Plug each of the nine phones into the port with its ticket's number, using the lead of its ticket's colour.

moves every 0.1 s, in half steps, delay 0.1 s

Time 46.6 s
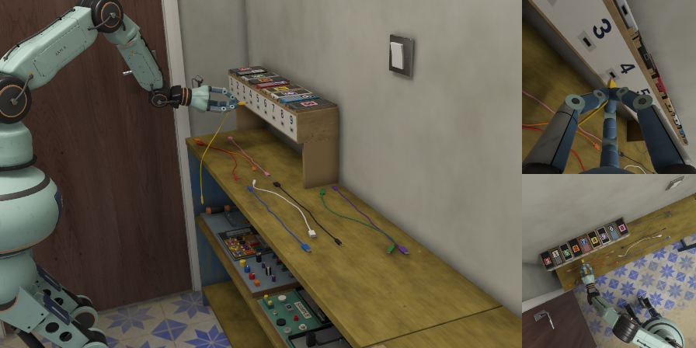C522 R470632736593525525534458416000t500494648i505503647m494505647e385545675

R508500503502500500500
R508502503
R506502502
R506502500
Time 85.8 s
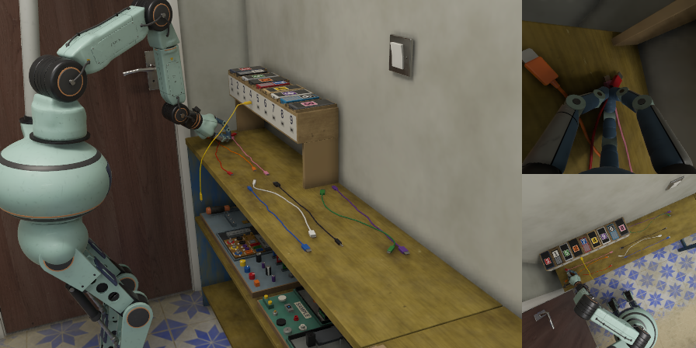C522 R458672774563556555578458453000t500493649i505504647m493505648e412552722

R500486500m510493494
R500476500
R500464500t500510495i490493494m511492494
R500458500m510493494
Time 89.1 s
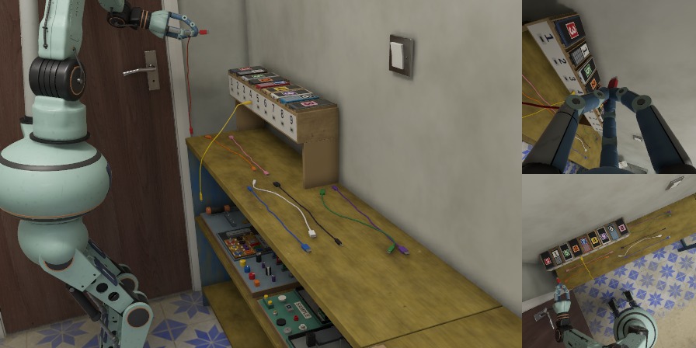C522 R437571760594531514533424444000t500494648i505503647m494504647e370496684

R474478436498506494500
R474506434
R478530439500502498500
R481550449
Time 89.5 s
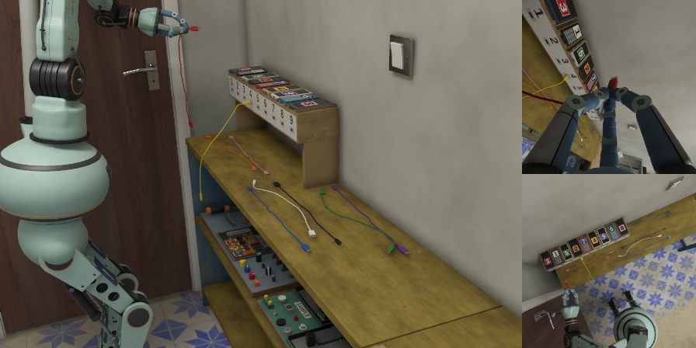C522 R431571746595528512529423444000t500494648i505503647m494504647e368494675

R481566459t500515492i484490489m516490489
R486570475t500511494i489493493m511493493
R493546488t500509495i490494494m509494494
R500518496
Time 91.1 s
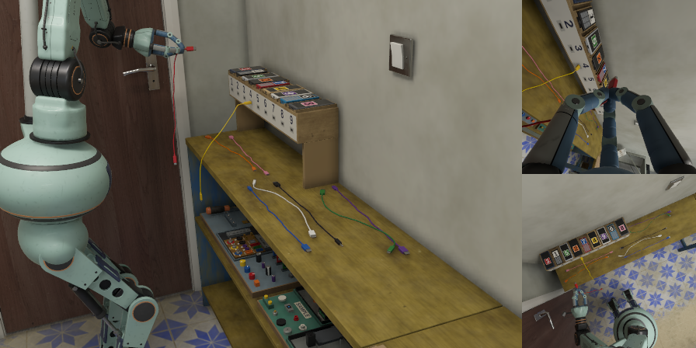C522 R428584740595528511529423444000t500493648i505503647m494504647e369495681

B499499500
B494495500
B485488500
R498498496 B475480500
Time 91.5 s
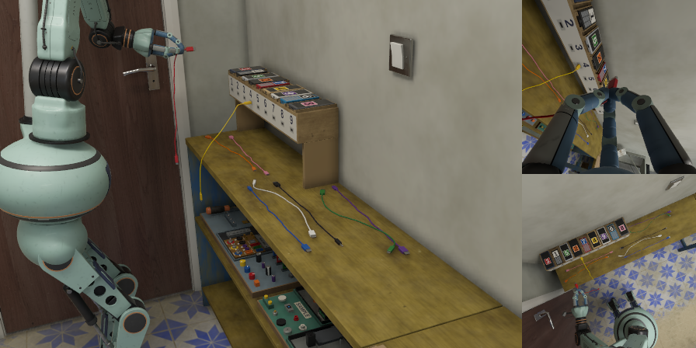C522 R427584737595528511529422444000t500493648i505503647m494504647e367495678

B467474500
B462471500
B461470500
B463471499
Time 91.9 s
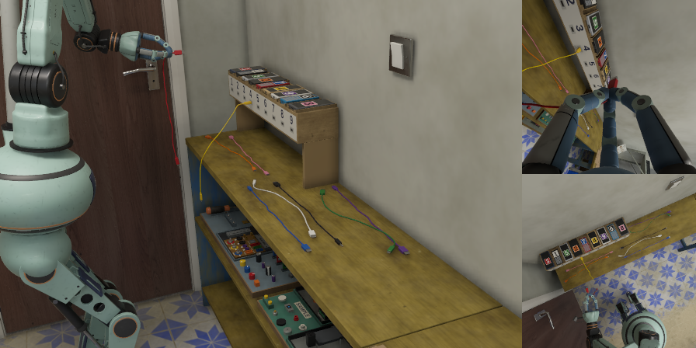C522 R418584719595528511529423444000t500493648i505503647m494504647e359496661

R500500500 B469476499
B478483500
B489492500
hold
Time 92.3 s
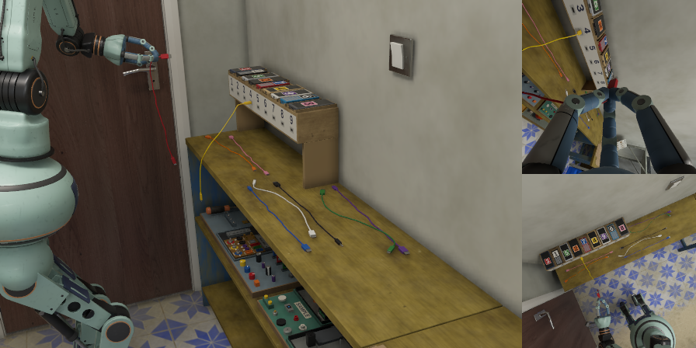C522 R412583707595527511529423444000t500493648i505503647m494504647e353495649

hold
hold
hold
hold
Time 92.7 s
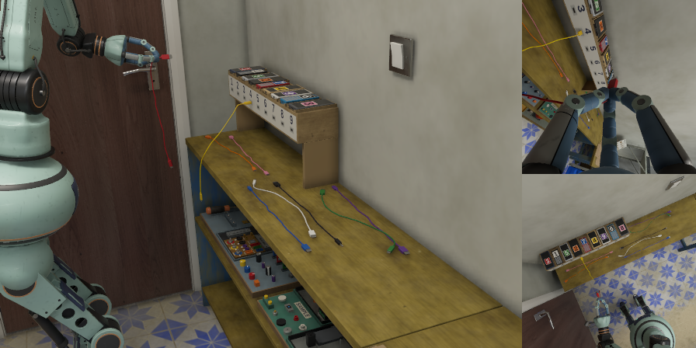C522 R413584708595528511529423444000t500493648i505503647m494504647e353495650

hold
hold
hold
R502496506
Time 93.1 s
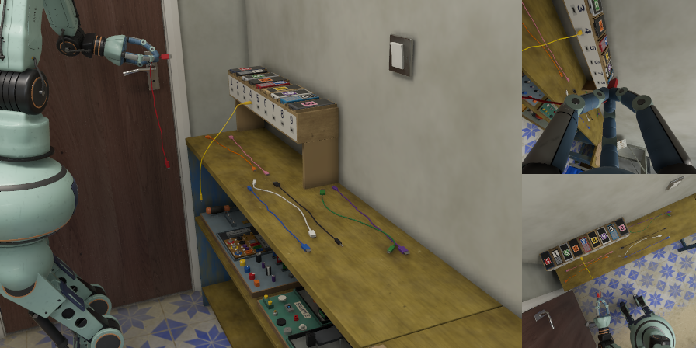C522 R413584708595528511529423444000t500493648i505503647m494504647e353495649

R507492514498500502500
R514486523498500504500
R518480531498500506500
R523474543497500508500
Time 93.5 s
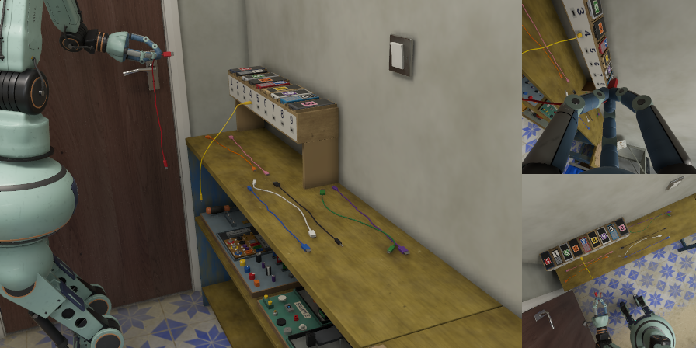C522 R415581713595530511531423444000t500493648i505503647m494504647e353495649

R528470552497500510500
R532468562497498512500
R534468566495498512500
R532476564497498510500t500510495m511493494
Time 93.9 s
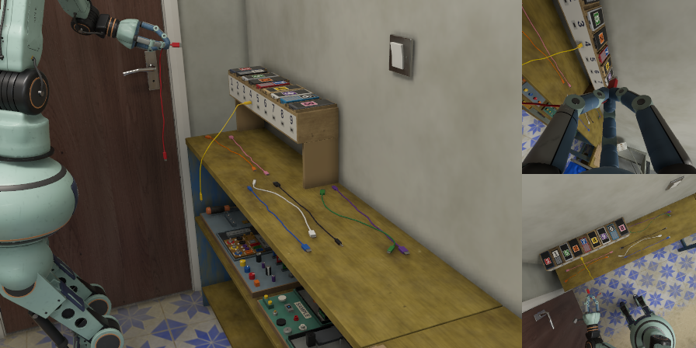C522 R422575725592539509538424447000t500493648i505503647m494504647e355496651

R528490560498498506500m510493494
R523510551
R519528539
R512548527502500496500
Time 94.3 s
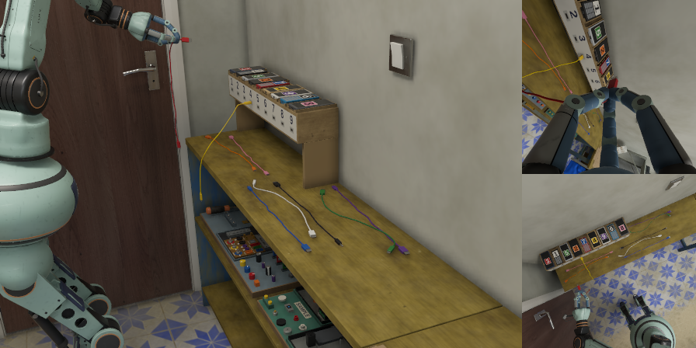C522 R427576736590542509540425448000t500493648i505503647m494504647e357500660

R505566518504500494500
R503582512503498490500
R502590506503498488500
R508592505505500488500
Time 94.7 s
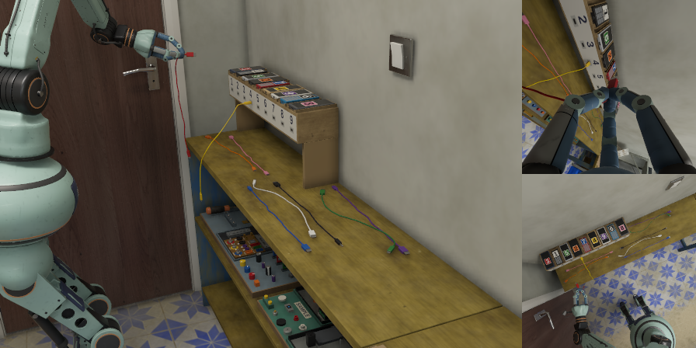C522 R428593739593535510535423446000t500493648i505503647m494504647e360507673

R516588507505500490500
R525582508503500492500
R533578512502500494500
R541572515
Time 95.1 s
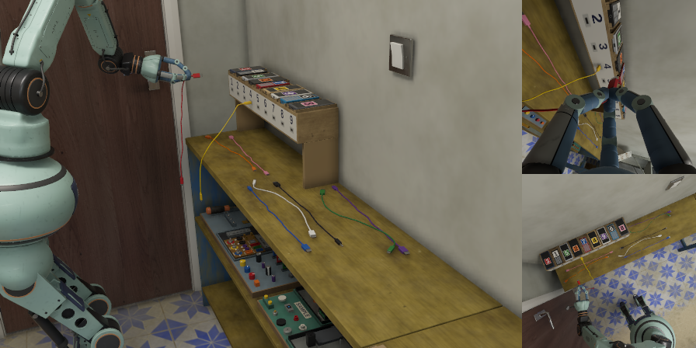C522 R433611741595529511530423444000t500493648i505503647m494504647e366520686

R549566519502500498500
R553558521t500512494i488493492m512492492
R555550520500498500500t500513493i486492491m514491491
R555542520t500514492i485491490m515490490
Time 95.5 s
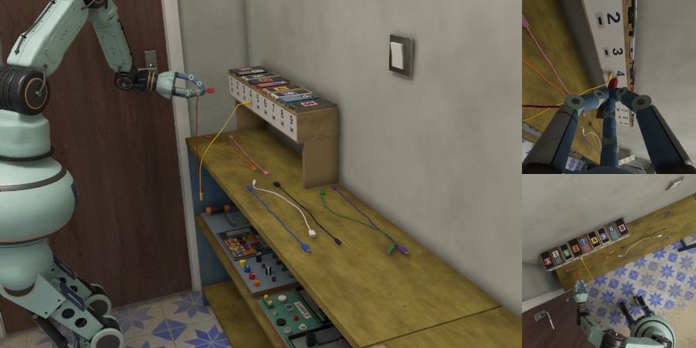C522 R445624745595528511529423444000t500493648i505503647m494504647e374532693

R551536519t500516491i483490488m517489488
R547530519t500517490i481489487m518489487
R543522517
R535514514
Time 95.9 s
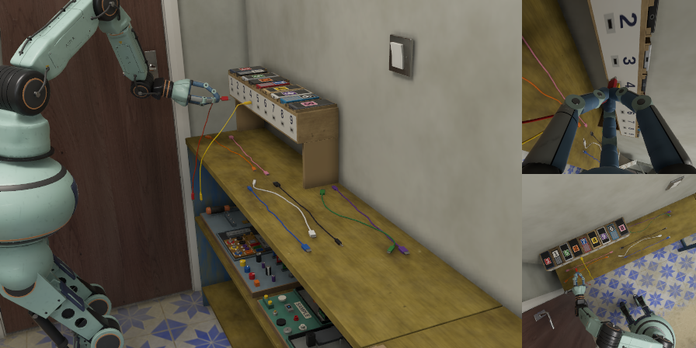C522 R455631749595528511529423444000t500494648i505503647m494504647e379540696

R529510510t500513493i486492491m513491491
R523506509t500509495i490494494m509494494
R518504507
R514502505
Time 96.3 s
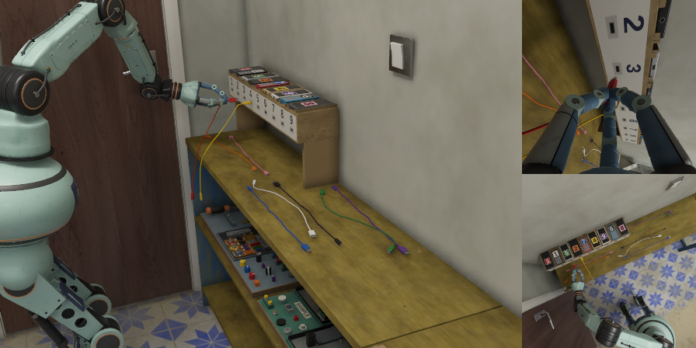C522 R461632751595528511529423444000t500493648i505503647m494504647e382544696

R508500503
hold
R500500500
hold
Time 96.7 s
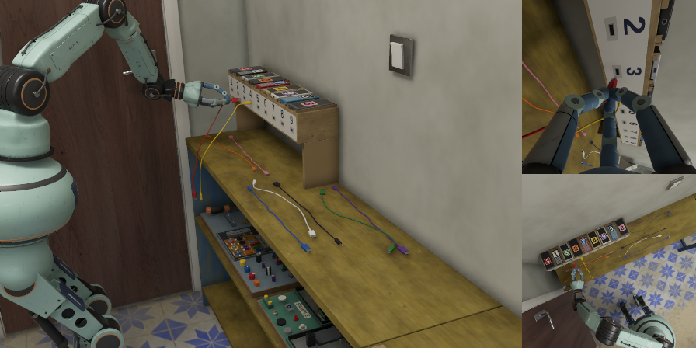C522 R462633752595528511529423444000t500493648i505503647m494504647e382544696

hold
hold
hold
hold
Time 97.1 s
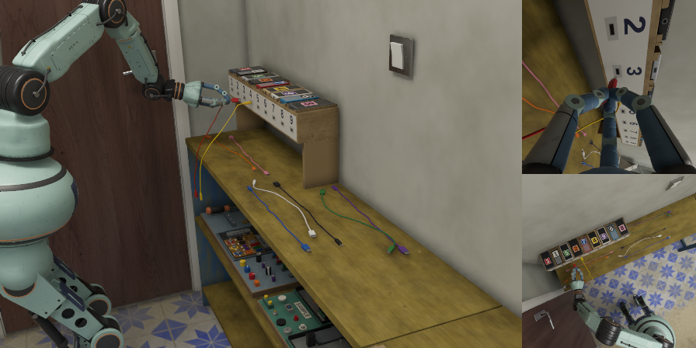C522 R462633751595528512529423444000t500493648i505503647m494504647e382544696

hold
hold
hold
hold
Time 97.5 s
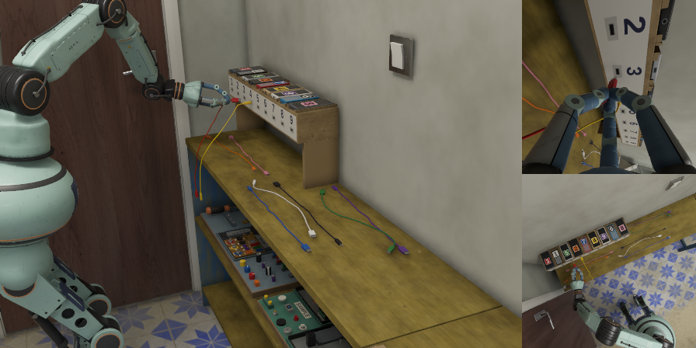C522 R462633751595528512529423444000t500493648i505503647m494504647e382544696

hold
R500500500494500496500
R500500500484500493500
R500502502471498488500
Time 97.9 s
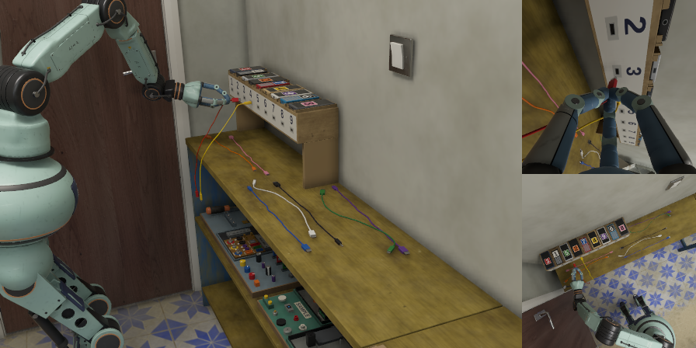C522 R462632751596526510528419448000t500493648i505503647m494504647e382545697

R500504502459496483500
R502504502451496479500
R502502502448496477500
R500502500448496477500
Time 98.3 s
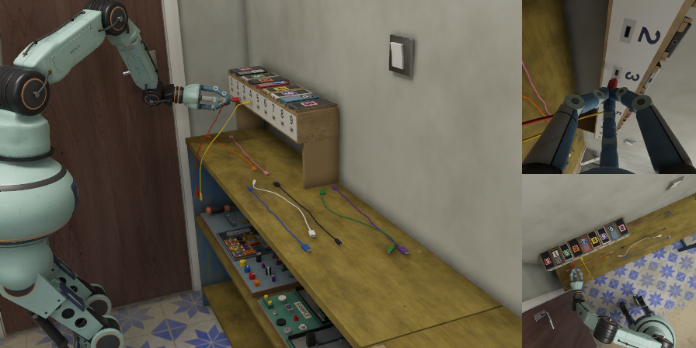C522 R462633752599515506516403480000t500493648i505503647m494504647e382552700

R500504500446496478500
R500504500449496479500
R502502500455496481500
R502502500467498484500
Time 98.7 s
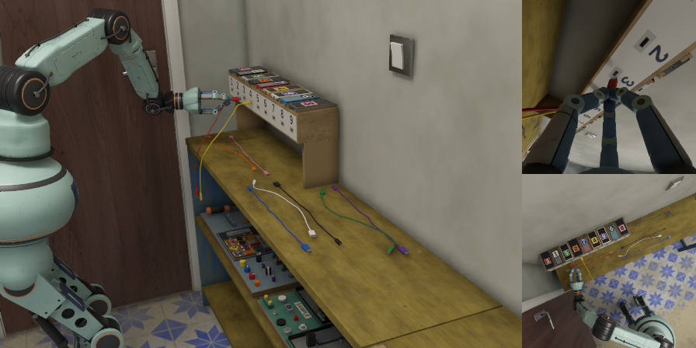C522 R462633752600502506501402518000t500493648i505503647m494504647e383559702

R500502500479498489500
hold
hold
R500498500500500500500
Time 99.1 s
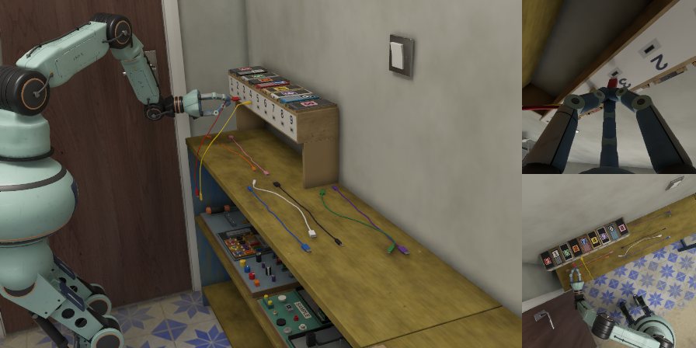C522 R462633752600498507496404527000t500493648i505503647m494504647e383561703

hold
hold
R500500500496500498500
R500502500490502495500
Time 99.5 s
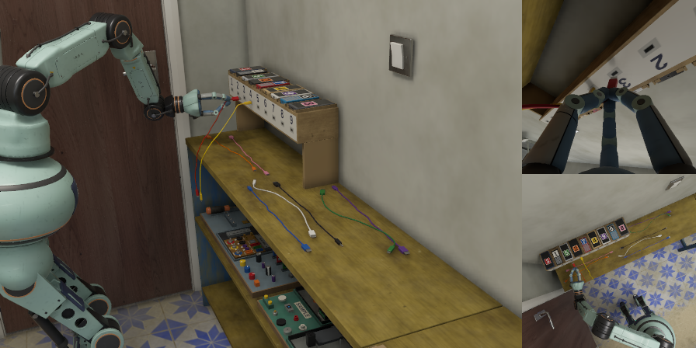C522 R462633752600498507496404528000t500493648i505503647m494504647e383561703

R500502500479502491500
R500502500473502488500
R500504500469504484500
R500504500467504484500
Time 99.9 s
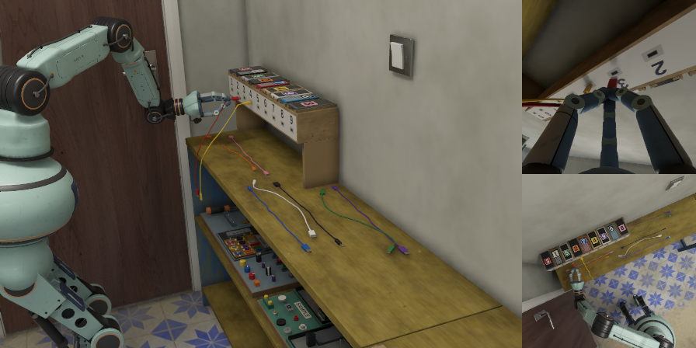C522 R462633752599490506489412545000t500493648i505503647m494504647e384565704

R500504498467504484500
R500502498471504486500
R500502498477502489500
R500500500486500493500
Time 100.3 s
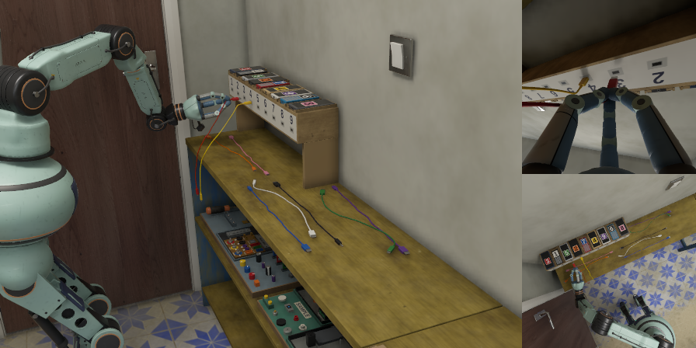C522 R462634752598482507482425564000t500493648i505503647m494504647e384570704

R500500500494500496500
hold
hold
R500502500500500500500
R502502502
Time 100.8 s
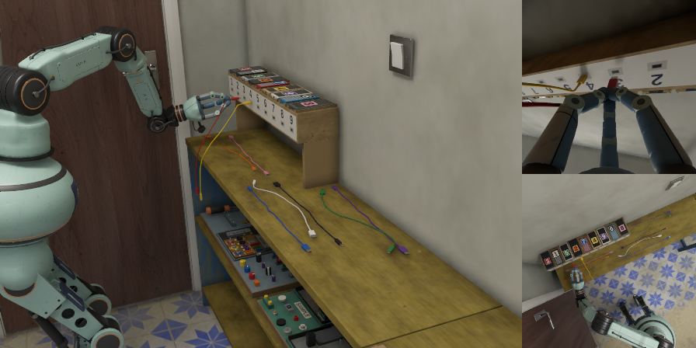C522 R462634752598481507481427566000t500493648i505503647m494504647e385571705

R504502504500502498500
R508504503
R508504503498502498500
R508502505
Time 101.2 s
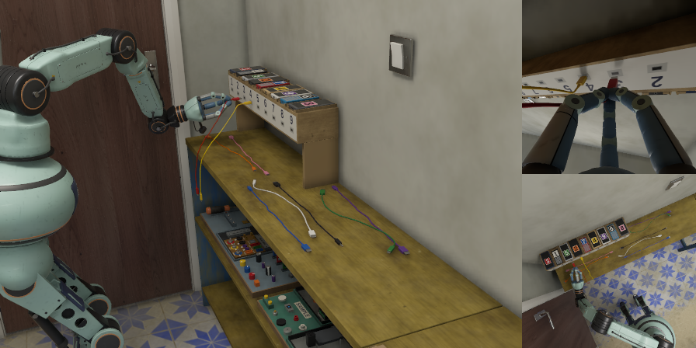C522 R464634752598480506481427566000t500493648i505503647m494504647e385573705

R506502504
R506500502
R506498502
R506496502
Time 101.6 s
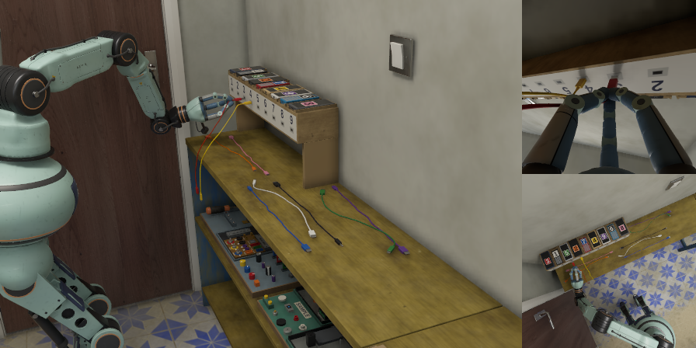C522 R465634753598479506481428567000t500493648i505503647m494504647e386574705

R506498500500502500500
R506498500
R506500502
R508500503
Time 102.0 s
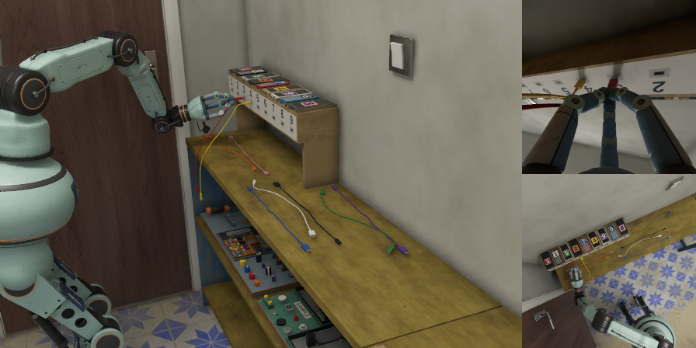C522 R466634753598479505481428567000t500493648i505503647m494504647e386574704

R508500503t500511494i489493493m511493493
R508498501t500513494i487492492m513492492
Rt500514493i486491491m515491491
Rt500515492i484490489m516490489
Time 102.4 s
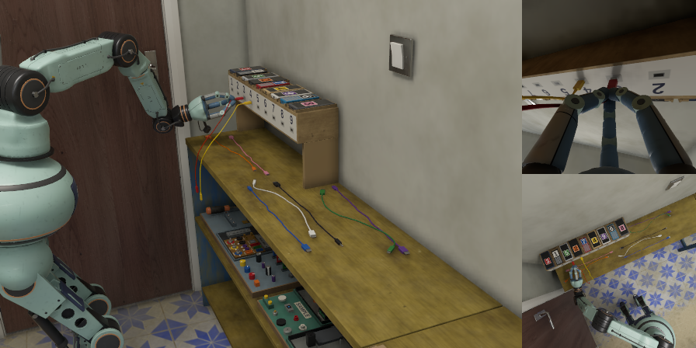C522 R467634753598479505481428567000t500494648i505503647m494504647e386575704

R506500502t500516491i482489488m518489488
Ri482489487m518488487
hold
hold
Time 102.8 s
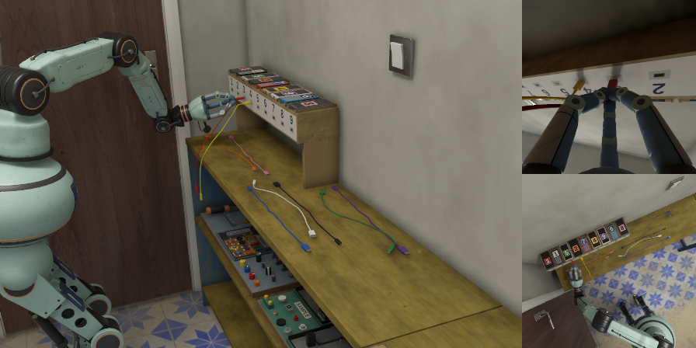C522 R467634753598479505481428567000t500494648i505503647m494504647e386575704

R506498502510500503500
R506498502523500509500
R504496502537498514500
R504496504549498519500
